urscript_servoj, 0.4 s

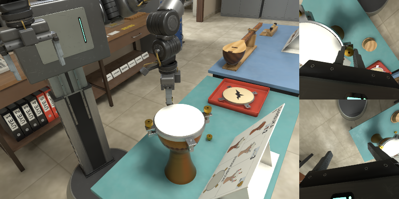R joints 136 25 -94 129 -73 41 -161, 360 -143 545, 0 0 -100, 0 100 0, 110. L joints 113 30 -125 118 -61 7 -139, 466 229 309, 0 0 -100, -73 68 0, 25. Torso joints 803. Base. Camera 989 -205 780, -69 45 -57, 60 79 -10
servoj([2.3706, 0.4371, -1.6482, 2.2596, -1.2705, 0.7186, -2.8050]) # right
rq_move(0) # right
servoj([1.9646, 0.5157, -2.1797, 2.0592, -1.0606, 0.1225, -2.4256]) # left
rq_move(196) # left
set_torso([0.803])
set_base([0.000, 0.000, 0.0000])

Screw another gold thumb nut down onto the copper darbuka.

servoj([1.9630, 0.5137, -2.1802, 2.0516, -1.0601, 0.1245, -2.6475]) # left
rq_move(173) # left
set_base([0.000, 0.000, 0.0003])
